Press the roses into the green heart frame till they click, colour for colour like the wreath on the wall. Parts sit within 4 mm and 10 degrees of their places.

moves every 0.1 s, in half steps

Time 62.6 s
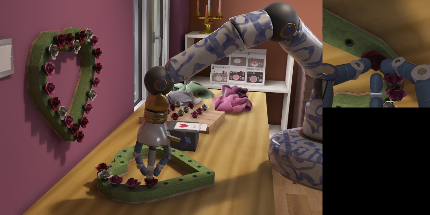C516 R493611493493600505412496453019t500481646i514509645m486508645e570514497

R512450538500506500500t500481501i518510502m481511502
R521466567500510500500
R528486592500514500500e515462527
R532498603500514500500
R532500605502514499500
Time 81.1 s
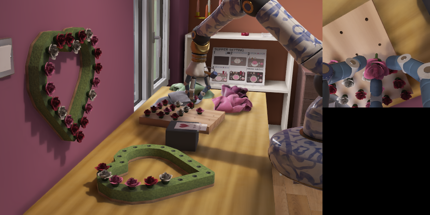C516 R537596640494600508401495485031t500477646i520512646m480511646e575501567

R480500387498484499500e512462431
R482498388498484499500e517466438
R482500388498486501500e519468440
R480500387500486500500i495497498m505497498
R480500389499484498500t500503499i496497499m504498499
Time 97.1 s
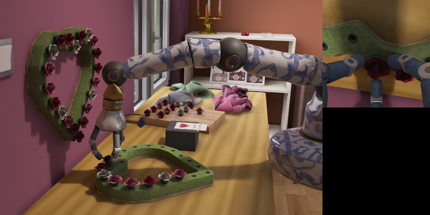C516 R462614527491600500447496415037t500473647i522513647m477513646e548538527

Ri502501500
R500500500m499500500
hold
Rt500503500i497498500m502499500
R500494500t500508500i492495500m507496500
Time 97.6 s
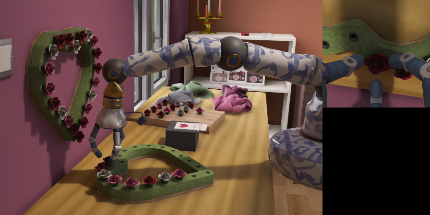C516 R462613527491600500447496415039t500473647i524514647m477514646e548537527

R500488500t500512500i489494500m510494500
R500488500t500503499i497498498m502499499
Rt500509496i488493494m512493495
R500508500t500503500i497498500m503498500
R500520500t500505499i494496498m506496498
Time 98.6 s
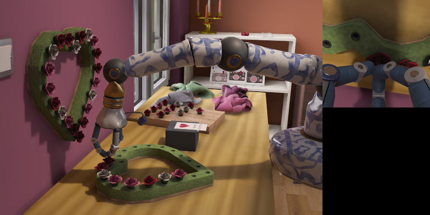C516 R462613528490600501447496415001t500489643i503502640m492509642e547538527

hold
R499530496m499497501
R501508496t500494503i510506504m494500502
R501482497t500483504i520511506m486505503
R508460512500504500500t500479503i525514505m480510503
R517448536500508500500t500481501i521512503m483509502
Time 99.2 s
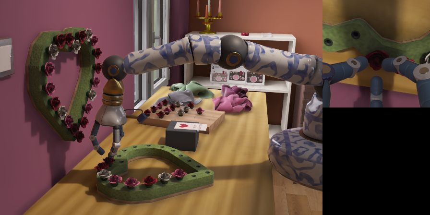C516 R463609529491600501446496416031t500475646i519511646m480512646e548535527

R531464566500514500500i512507501e522436510
R542486590500518500500e524432518
R548496602500520500500t500499500e525440526
R550498608500520500500e523452533
R549500606500520500500e519460534
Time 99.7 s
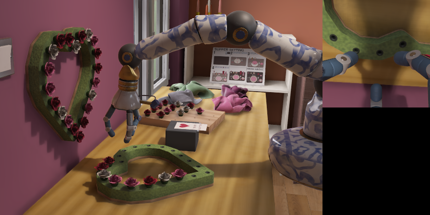C516 R473605551491600502434495425055t500464646i531518647m469518647e555519533

R551500604500522500500
R549500604501522498500
R549500606501522498500
R550500608502520499500
R551500604500520500500
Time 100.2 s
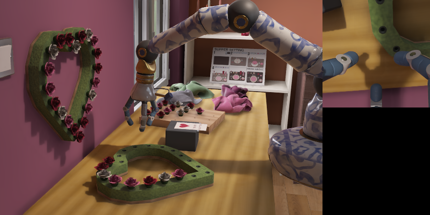C516 R486605579492600503421496439055t500464646i531518647m469518647e559512544

R551500606500522500500
R549500606500522500500e509498541
R549500606502520499500
R549500604502520499500
R551500606500522500500
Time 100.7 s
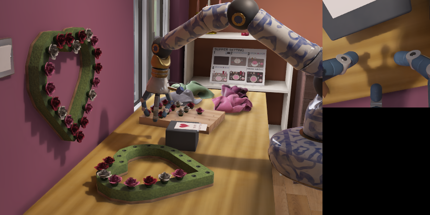C516 R498605604492600505412495453055t500464646i531518647m469518647e561511556

R551500606500522500500
R549500604500520500500
R549500604502520499500
R551500604502522499500
R549500604500522500500e507532556
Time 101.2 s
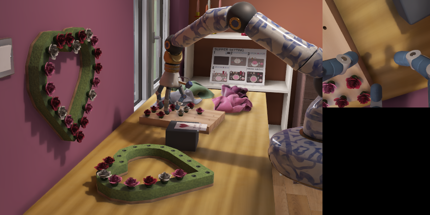C516 R512605634494600506404496473055t500464646i531518647m469518647e564515571

R549500606500520500500
R549502604500520500500
R545506593502518499500
R537514579502516501500
R525522555502512501500
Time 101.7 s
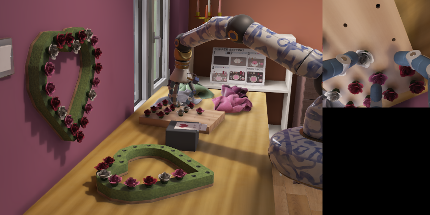C516 R524606659495600507401496490055t500464646i531518647m469518647e568526587

R516526533
R506518513500502500500
hold
hold
hold
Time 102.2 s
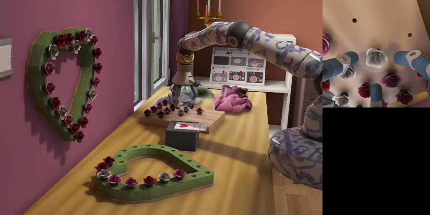C516 R526610663495600507400496493055t500464646i531518647m469518647e569530591

hold
R499516502t500502500i498499500m502499500
R499532502t500508500i493496500m507496500
R499536502t500512500i490494500m510494500
R500530500t500503500i498499500m502499500
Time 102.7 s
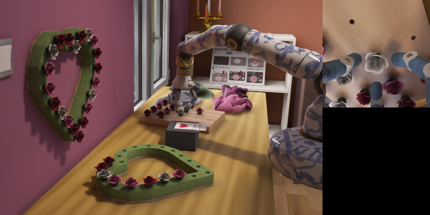C516 R525615664495600507400496493042t500471646i526515647m475515647e569532591

R500518500t500504499i494496498m506496498
R500508500t500502500i498499500m502499500
Rt500501500i498499500m502499500
Rt500503499i496498499m504498499
R500498500t500504499i494497498m506497498
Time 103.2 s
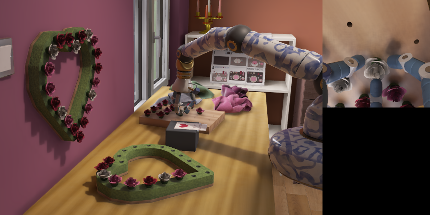C516 R525618663495600507400496493035t500475646i522513646m478513646e568533592

R500494500t500505499i494496498m507496498
R500474500t500505499
R499454498m505497498
R498432494
R494422487500498500500
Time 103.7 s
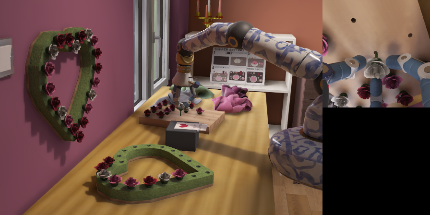C516 R525609663495600508400496493032t500476646i521512646m480512646e569529590

R483430459500492500500
R471446432500486500500e487446443
R462470409500482500500
R458490404499482498500
R457500400499480498500
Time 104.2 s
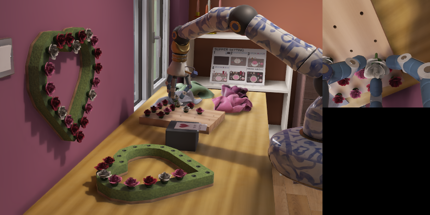C516 R518597645494600507402495481031t500476646i521512646m480511646e567516577

R456500398499480498500
R458500398500480500500
R459500400498482501500
R456500398498480501500e491482444
R457498400499480498500
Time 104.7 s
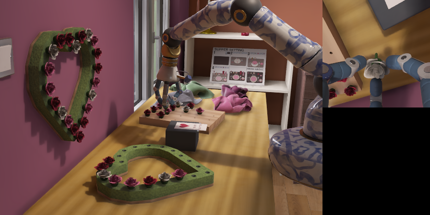C516 R506598619493600506407495464031t500476646i521512646m480511646e565508561

R457500400499480498500
R457500400500480500500
R457500400498480501500
R459500400498480501500
R457500400500480500500
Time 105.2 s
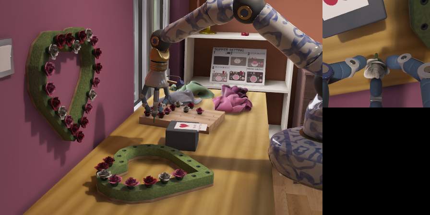C516 R496598595492600505414496449031t500476646i521512646m480511646e564506549

R457500400500482500500
R456500398498482501500e488510454
R459500400498480501500
R457500400500480500500
R457500400500480500500
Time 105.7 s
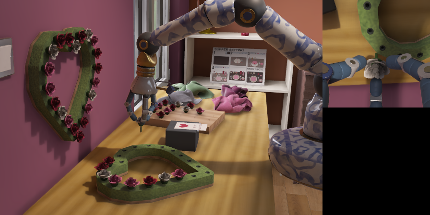C516 R484598566492600503425496433031t500476646i521512646m480511646e561508537

R457500400500480500500
R459500400498480501500
R459508402498480501500
R462518409500482500500t500504498i494498498m505499498
R471536434500488500500
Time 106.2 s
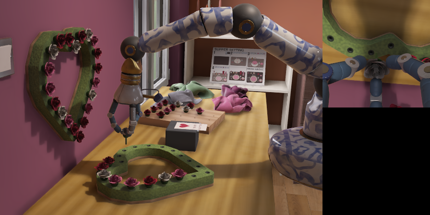C516 R474599543492600502437496422031t500476646i521512646m480511646e556516529

R484546463498494501500
R493544485498496501500
R499532496
R500516500
R501504502
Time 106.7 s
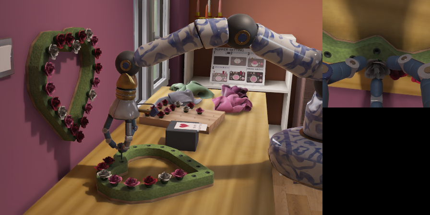C516 R471609536492600501441496419031t500477646i520513646m480512646e553522527

Ri495496498m505497499
hold
R500500500
R500504500
R500508500
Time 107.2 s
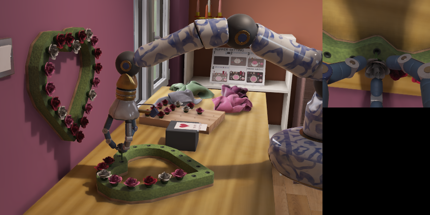C516 R471609536492600501441496419031t500477646i520512646m480512646e553522527

R502520499
R502528499
R500520500
hold
hold
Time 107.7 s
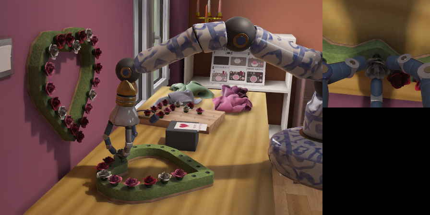C516 R471613536492600501441496419031t500477646i520512646m480512646e553524527

R500500500
R500500500
R500506500t500502500i497498499m502498499
R498516501t500499500i499500500m501500500
R498518501i501501500m499501500
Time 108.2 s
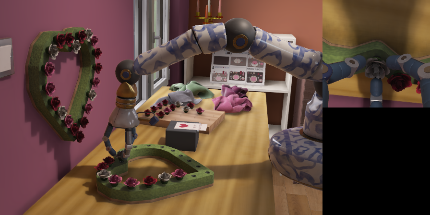C516 R471616536492600501441496419033t500475646i521512646m479512647e552525527

Rt500499500i502501500m499501500
R500492500t500498500i502501500m498501500e501500491
R500480500m498501500
R500478500
Ri501501500m498501500
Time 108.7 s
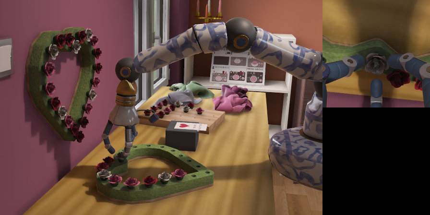C516 R471613536492600501441496419037t500473646i523513646m477514647e552524526

Rt500499500i502501500
hold
Rt500498500m499500500
R500496500t500505500i495497500m505497500
R500490500t500511500i490494500m510494500
R500488500m510494500
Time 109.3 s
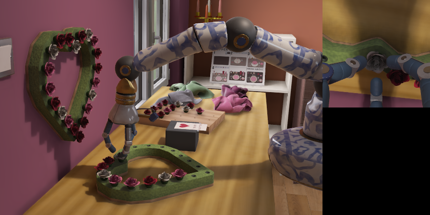C516 R471612536492600501441496419027t500479646i519511647m481511647e553524527

Rt500501500i498498499m503498499
R500502500t500508497i489493495m512493494
R500514500t500504500i497498500m503498500
R500524500t500506498i492496497m508495497
R499532502t500503499i495498498
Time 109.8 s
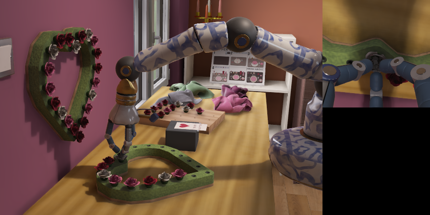C516 R471612535491600501441496419010t500486645i512506644m490506645e552524526

R497536503t500500499i498499499m502499498
hold
hold
Ri498499501m502499500
hold
R499520502t500498501i500500501m500500501
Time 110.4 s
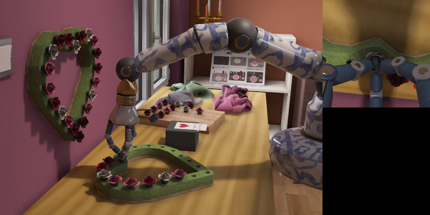C516 R471613535491600501441496419011t500486644i512507643m490506644e552525527

R499496502t500490502i507505503m492505502
R502472512500502500500t500482503i516509504m483510503
R506450527501506502500t500481502i518511503m481511502
R518454551501512502500t500488501
R523476583501518502500
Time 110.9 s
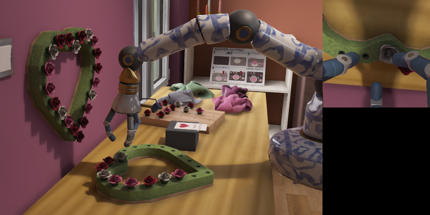C516 R473605543491600502436495423052t500465646i529517646m471517646e555519529

R529494606503522501500
R531498614503522501500
R532500611501522502500
R532500611501524502500e505490538
R532500611502524501500
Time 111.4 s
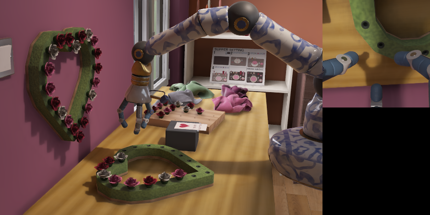C516 R481605572490599505422495438055t500465647i531518646m470518646e557514539

R532500611502524501500
R530500612501522502500
R532500611501522502500
R532502610502524499500
R532500611502524501500
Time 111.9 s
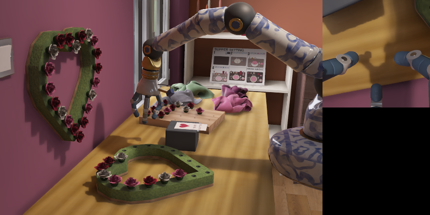C516 R489605601490599508411495455055t500465647i531518646m470518646e558514552

R530500612502524501500e499520551
R530500610501522502500e501526550
R532502610501522502500
R532502611502524501500
R532500610502524501500
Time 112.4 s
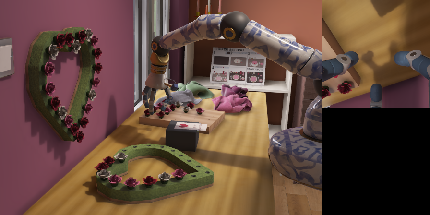C516 R497605630491599511403494475055t500465647i531518646m470518646e559522567

R530500610503522503500
R529504606501522504500
R526510590501520504500
R519518569502514501500
R512524545502508501500
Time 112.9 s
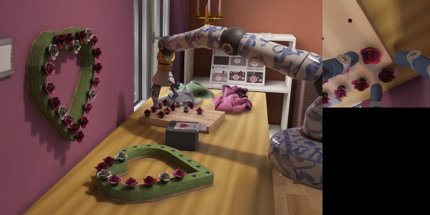C516 R503608654491599513401492491055t500465647i531518646m470518646e562535585

R505522524501504502500
R502512508500502500500
hold
hold
R500516500t500503500i498499500m502499500
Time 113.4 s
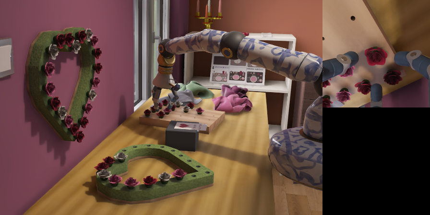C516 R504610656491599513401492493055t500465647i531518646m470518646e563538587

R502532501t500508500i494496500m507496500
R502536501t500512500i490494500m510494500
R500526500t500507500i490494500
R500516500t500505500i496498500m504497500
R500508500t500501500m500499500
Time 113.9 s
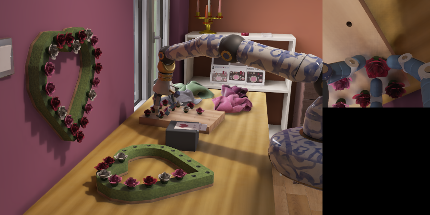C516 R504617656491599513401492493034t500476647i522513646m479513646e562541588

Rt500504499i497498499m504498499
Rt500505498i494496497m507496497
hold
R500494500t500505498i494497498
R500476500
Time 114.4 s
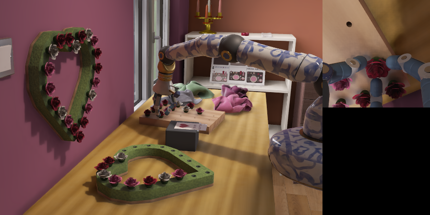C516 R504617656491599513401492493031t500477646i521512646m480512646e562541587

R499452498t500504499i496498499m505497499
R500430494500498500500t500503499i497498499m504497499
R497418484500494500500
R486428456500482500500
R475450424500472500500e489432438
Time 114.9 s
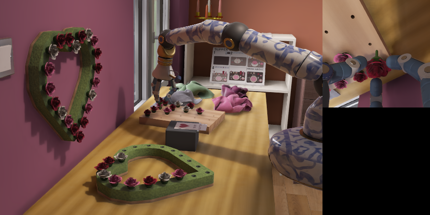C516 R502600649490599512402492484031t500477646i521512646m479512646e563531584

R469474405500464500500e486438429
R468490401500462500500e490448434
R468498401499462498500
R467500399499460498500
R467500399499460498500
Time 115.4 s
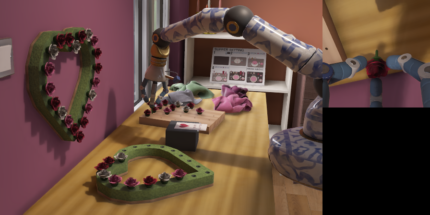C516 R494598623486599509413492451031t500477646i521512646m479512646e561517567

R468500401500462500500
R467500401500462500500
R468500401499462498500i496499499m505498498
R468500403499462498500
R467498401500460500500
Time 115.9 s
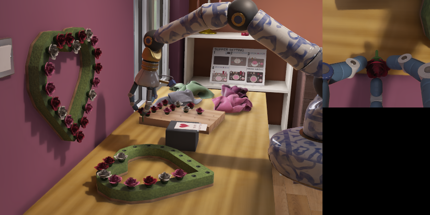C516 R485598597485599504435493424031t500477646i521512646m480512646e561512556

R468498401498460501500
R468500401498462499500e491502463
R466500402499462498500
R467502399500462500500
R467500399500460500500
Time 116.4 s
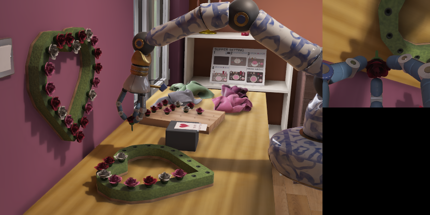C516 R477598571485599498466493406031t500477646i521513646m480512646e559512547

R466500402498462501500
R466508404498462501500
R470516409500464500500
R477534432500474500500
R487548458500484500500
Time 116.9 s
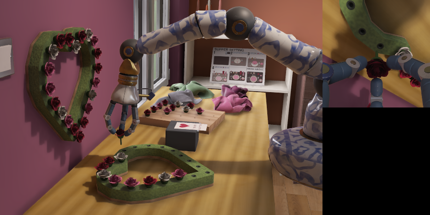C516 R469603549486599494494493400031t500477646i521513646m480512646e555518540

R495544483498492501500
R498532494
R501516502
R501506502
hold
hold
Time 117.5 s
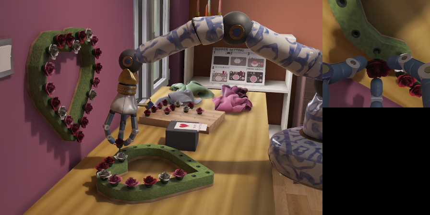C516 R469609548486599493497492400031t500477646i521513646m480512646e553521540

R498502499
R495508497
R495520497
R498528499
R500520500
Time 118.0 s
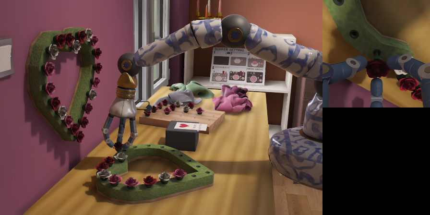C516 R468612547486599493497492400031t500477646i521513646m480512646e552523540

R501508502
hold
hold
R500510500t500501500m504498499
R502520499i499500500m501499500
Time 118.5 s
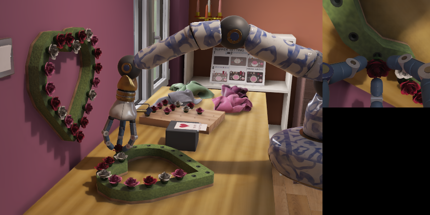C516 R468614547486599493497492400031t500477646i521513646m480512646e552524540

Rt500499500i501500500m499500500
R500500500t500499500i501501500m499501500
R499488498t500498500i502501500m498501500
R499480498t500498500i502501500
R502482499
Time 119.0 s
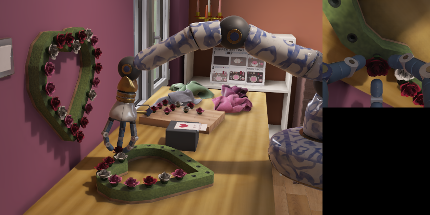C516 R468614547486599493497492400036t500475646i523514646m478514647e552524540

Rt500498500
Rm499500500
hold
Rt500503500i498499500m502498500
R500494500t500508500i493496500m507495500
R500488500t500512500i490494500m510494500
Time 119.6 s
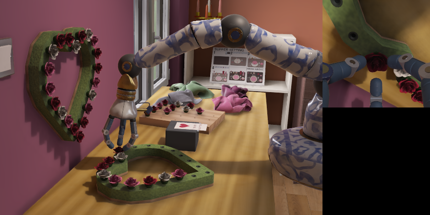C516 R468612547486599493497492400030t500478647i520512647m480511647e552523540

Rt500506500i495497500m504498500
Rt500506497i492495496m509495496
R500508500t500502500i499499500m502499500
R500518500t500503499i496497498m505497498
R498528501t500507497i491495496m509495495e493516492
